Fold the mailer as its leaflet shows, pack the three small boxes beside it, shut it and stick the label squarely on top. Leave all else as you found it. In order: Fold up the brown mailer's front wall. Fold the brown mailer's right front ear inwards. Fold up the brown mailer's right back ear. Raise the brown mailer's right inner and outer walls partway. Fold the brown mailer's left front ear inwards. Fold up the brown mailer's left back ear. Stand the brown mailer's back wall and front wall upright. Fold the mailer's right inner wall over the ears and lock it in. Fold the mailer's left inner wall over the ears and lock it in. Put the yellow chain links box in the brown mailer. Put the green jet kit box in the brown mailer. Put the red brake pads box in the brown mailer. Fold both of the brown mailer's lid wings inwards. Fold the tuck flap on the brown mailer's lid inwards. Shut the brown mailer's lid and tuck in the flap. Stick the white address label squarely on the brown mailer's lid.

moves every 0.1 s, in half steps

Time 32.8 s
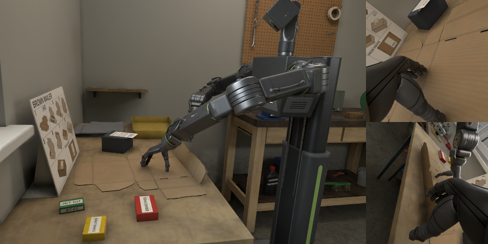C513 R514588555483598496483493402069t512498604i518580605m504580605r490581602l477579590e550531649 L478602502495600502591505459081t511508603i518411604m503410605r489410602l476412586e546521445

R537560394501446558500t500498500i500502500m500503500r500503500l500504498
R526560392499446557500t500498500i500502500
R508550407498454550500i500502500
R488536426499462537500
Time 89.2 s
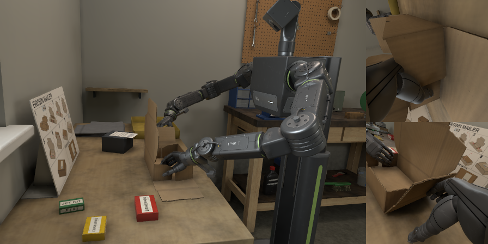C513 R484588552516590459433480429075t512495605i517583605m503583605r489583602l477583588e541537640 L489599477423561481520495402000t509466603i519454605m504456606r489456602l475458592e581542422

R500482437504440533500t500501500i501499500m500499500r500499500l500499500
R501486436503450527500t500505501i501497501
R504492438499462522500t500513501i501493501m500496500r500498500
R504496442494472518500t501523501i501489501m500494500l499501500e477516464
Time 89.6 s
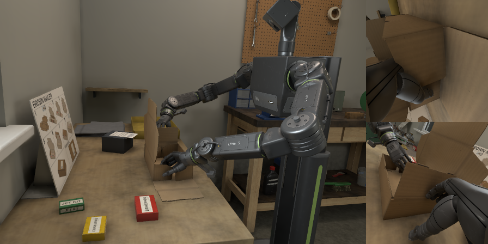C513 R484585544513592464458472414064t512500605i515573606m503582605r489582602l477580590e537541633 L489599477423561481520495402000t509466603i519455605m504456606r489457602l475458592e581542422

R509500441494474515500t501523499i502493500m500493500r500498500l499501500
R502506441500472516500t500491499i502511499m500501500 L501522494
R499516442507468516500t499486499m500504500r500496501l500498501
R498522441513464517500t499484499i503523499m500509501r500498501l500499500
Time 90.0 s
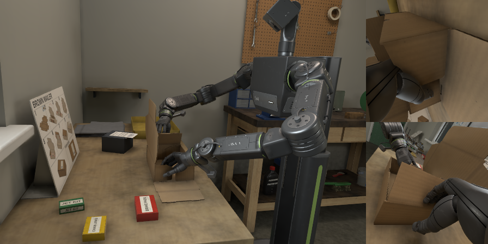C513 R484585537510593464474468409048t513507606i516563606m503573605r489580602l476580590e533543627 L489600477423561480521495402000t509467604i519455605m504457605r490458601l476459591e582543421

R495528441515464518500t500496499i503521499m501506501r500496500l500497501
R493532452520466521500i503519497r500498500l500499500
R490534469524466526500i500500499m500499500l500499500
R489536480528468528500t500502500i499493501m500498500r500498500
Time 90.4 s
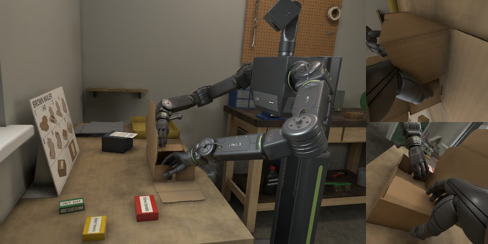C513 R483589529505596473495474404066t512503605i519585604m504578605r489577602l477575592e528544617 L489600476423561480521495402000t509467604i519455605m504457605r490458601l476459591e582543422

R488536486528470531500t500504499i498490501m500495500r500495500l500499500
R489536491527474530500t500504500i499491501m500495501l499497500
R489536498522478529500t500504500i500494500m500500501r500495500l499498499
R493536505519482527500t500505500i500494500r500495500l499500499
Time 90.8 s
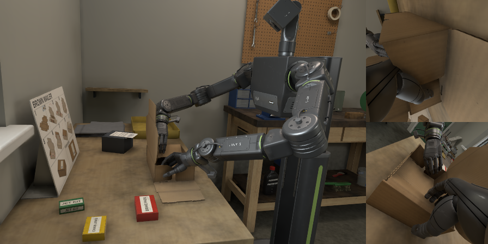C513 R481593527493599486513487402055t513507605i518574605m504575605r489572602l477570593e525544612 L489600476423561480521495402000t509467604i519455605m504457605r490458601l476459591e582543422

R494536510515484525500i500499500r500499500
R495532513517488522500t500504500i500501500r500501500l500498499
R494528518519492518500t500504500l500496500
R494522522522496518500t500504500l500495500
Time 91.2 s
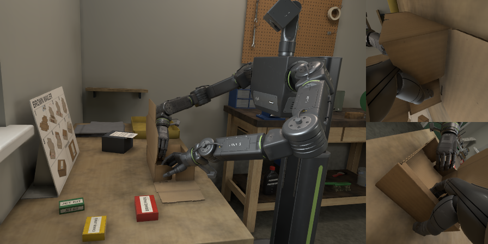C513 R480598529482598493521497402051t513512604i518575605m504576606r489571602l477568592e525543612 L489600476423561480521495402000t509467604i519455605m504457605r490458601l476459591e582543422

R494516522520498517500t500504500l500495500
R494510518516500512500t500504500l500495500
Rl500501500
Rt500503500l500501500
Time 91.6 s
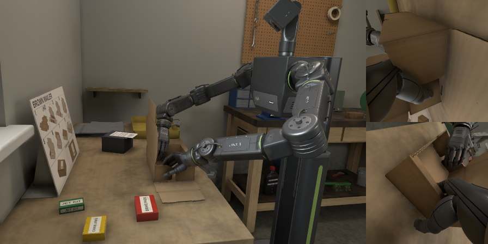C513 R480599532475597501522507403046t513516604i518574605m504576606r489572602l476566592e524542613 L489600476423561480521495402000t509467604i519455605m504457605r490458601l476459591e582543422

Rt500503500
Rt500503500
Rt500503500
R498502503497500498500t500503500
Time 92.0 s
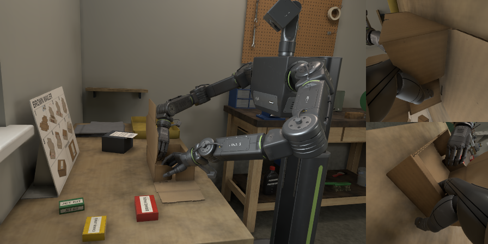C513 R479599532474597502522508403043t513519604i518575605m504576606r489572602l477567592e524542613 L489600476423561480521495402000t509467604i519455605m504457605r490458601l476459591e582543422

R498502503492498498500
R498502503488498497500t500503500
R498500503486496496500
R498500503484496495500t500503500
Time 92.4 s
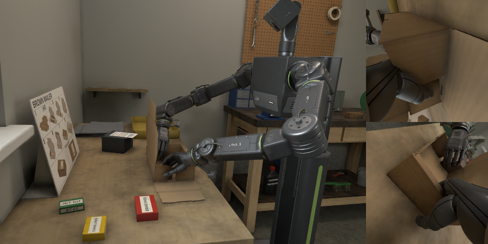C513 R479599532476597496523502403040t513523604i518575605m504576606r489572602l476568592e525543614 L489600476423561480521495402000t509467604i519455605m504457605r490458601l476459591e582543422

R498500503484496495500
Rt499503500r500499500
hold
hold
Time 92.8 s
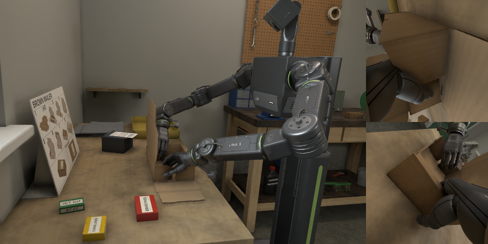C513 R479600532477597491525496403037t512526604i518575605m504576606r489572602l476568591e526544614 L489600476423561480521495402000t509467604i519455605m504457605r490458601l476459591e582543422

Rt500502500r500499500
hold
Rt500503500
Rr500499500
Rt500503500
Rt500503500
Rr500499500
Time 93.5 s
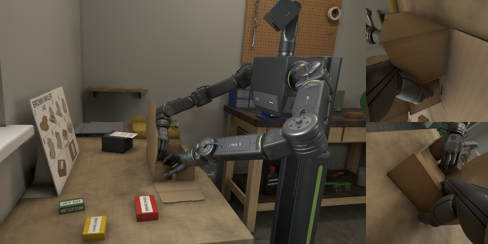C513 R479600532477597490525496403032t513530605i518575605m504576606r489572602l476569591e526544615 L489600476423561480521495402000t509467604i519455605m504457605r490458601l476459591e582543422

Rt500503500
Rt500503500
Rt500503500r500499500
R498498499500502500500t500503499i500496501m500499500l501502500
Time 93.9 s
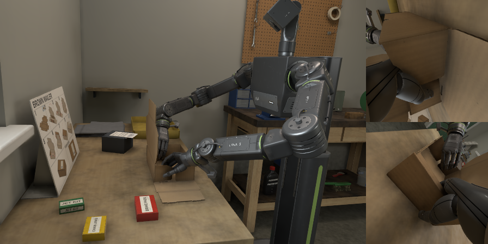C513 R479600532477597490525496403029t513533605i518575605m504576606r489572602l476569591e526544615 L489600476423561480521495402000t509467604i519455605m504457605r490458601l476459591e582543422

R498500499504502500500t502516492i499488500m500494499r500497500
R498504499508504502500t504529482i499479498m500489499r500495500e492488498
R501506498512504503500t506533475i499474495m500488498r500494499
R500506496511504504500t505525481r500493499l500499500
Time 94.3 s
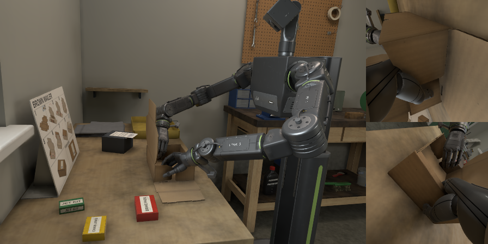C513 R479600533477597494523500403005t514548598i517564605m504566604r489568602l477571591e526543614 L489600477423561480521495402000t509467604i519455606m504457605r490458601l477459591e582543422

R502506492514504504500t504521487m500494499l500497501
R502508492514502504500t503515492i500486497m500497500r500496500
Rt502510495i500491498m500500501r500498500
Rt503514492i500490498r500498500l499500500
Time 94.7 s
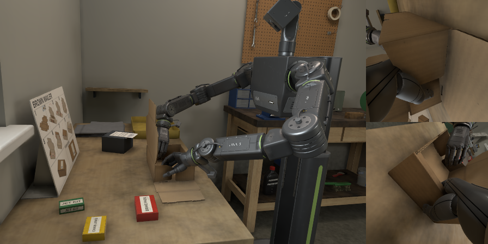C513 R479600533475597501522506403005t513546600i517563605m504565604r489564602l477568592e524542613 L489600476423561480521495402000t509467604i519455606m504457605r490458601l477459591e582543422

Rt505525481i500483496m500495499r500496500
Rt505526480i500481496m500494498
R500508496497500498500t505528479i500479495m500492498r501495499
R499508497492498498500m500493498l500499500
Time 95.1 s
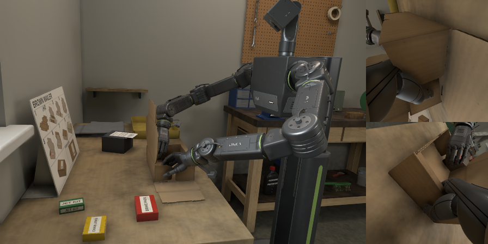C513 R479600533474597501522507403004t513547599i518563605m504564604r489564602l477568592e524542613 L489600476423561480521495402000t509467604i519455606m504457605r490458601l477459591e582543422

R499508497489498496500
R499508497489496496500
R499506497489496496500t506527479i499479494l500499500
R500506496488496497500
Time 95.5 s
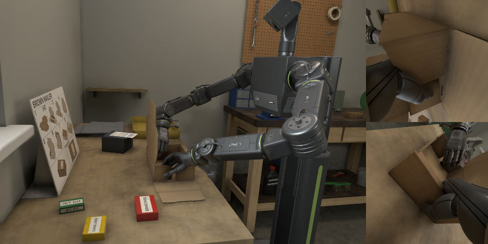C513 R479600533476597494524500403003t513548600i518563605m504564604r490564602l477567592e525543614 L489600476423561480521495402000t509467604i519455606m504457605r490458601l477459591e582543422

R500504496
hold
hold
R500504496498500499500
hold
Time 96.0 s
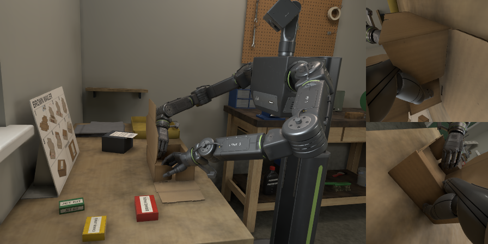C513 R479600533477597491525497403003t514548600i518563605m504564604r490564602l477567592e526544615 L489600476423561480521495402000t509467604i519455606m504457605r490458601l477459591e582543422

hold
hold
R503506495491500520500t504524483i499481495m500494498
R505506496484498544500t503517489i499486497m500497499r500497500
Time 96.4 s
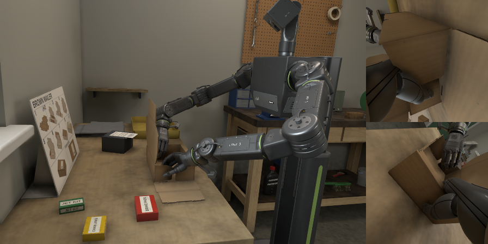C513 R479600533473596489525496403003t514547600i518563605m504564604r490564602l477567592e526544615 L489600476423561480521495402000t509467604i519455605m504457605r490458601l477459591e582543422

R505506496475498562500t502513493i499489498m500498499
R506508494474496568500t501510495i499491498m500500499r500498500
R505514496479496552500t500508496i499493499m500501500
R504524498487496534500t498508496i500496499m500502500l500501500
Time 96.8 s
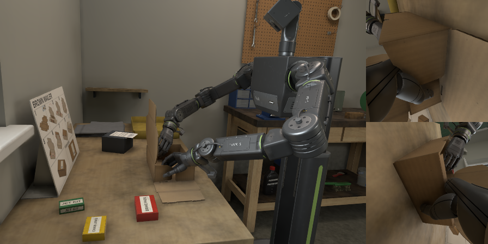C513 R478599532447582479526493404006t517544602i517561605m504564604r490563602l477567592e532546622 L489600476423561480521495402000t509467604i519455605m504457605r490458601l477459591e582543422

R504534498t498510495i500496500m500501501r500498500
R505542499t497510495
R504544500t497510495
Rt497509495i500497499r499500500l500501500
